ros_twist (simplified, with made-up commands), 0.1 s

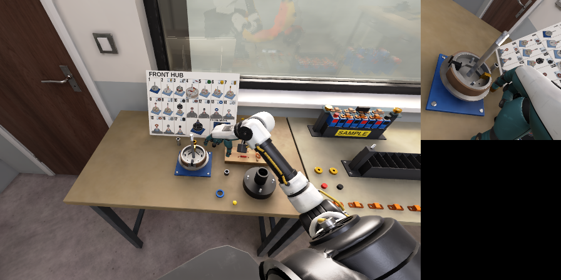R 483 -282 92, 15 12 -98, 78 60 19, 58, tips 15 -3 124, 15 96 125, 6 44 74, -10 40 66, -22 39 59. Base. Head -27 46. Camera 68 -40 653, 61 -31 -73, -45 -89 0

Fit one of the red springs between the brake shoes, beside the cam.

twist: {linear: {x: -0.051, y: -0.207, z: -0.083}, angular: {x: -0.05, y: 0.43, z: 0.63}}
gripper: {position: 0.044}
thumb: {thumb_x: 0.001, thumb_y: 0.031, thumb_z: -0.034}
index: {index_x: -0.004, index_y: -0.066, index_z: -0.105}
middle: {middle_x: 0.000, middle_y: 0.000, middle_z: 0.000}
ring: {ring_x: 0.000, ring_y: 0.000, ring_z: 0.000}
little: {little_x: 0.000, little_y: 0.000, little_z: 0.000}
cmd_vel: {linear: {x: 0.000, y: 0.000}, angular: {z: 0.00}}
head: {pan: 0.00, tilt: 0.00}
